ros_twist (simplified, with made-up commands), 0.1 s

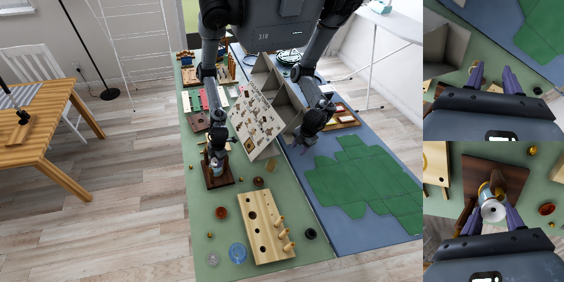R 275 -298 127, 3 -9 -100, 91 42 -1, 51. L 325 103 193, 0 0 -100, 92 40 0, 42. Base. Camera 812 -385 974, -62 8 -78, 17 98 -3

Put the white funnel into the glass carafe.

right_twist: {linear: {x: 0.008, y: -0.005, z: 0.001}, angular: {x: 0.00, y: 0.00, z: 0.00}}
right_gripper: {position: 0.041}
left_twist: {linear: {x: 0.000, y: 0.000, z: 0.000}, angular: {x: 0.00, y: 0.00, z: 0.00}}
left_gripper: {position: 0.042}
cmd_vel: {linear: {x: 0.000, y: 0.000}, angular: {z: 0.00}}
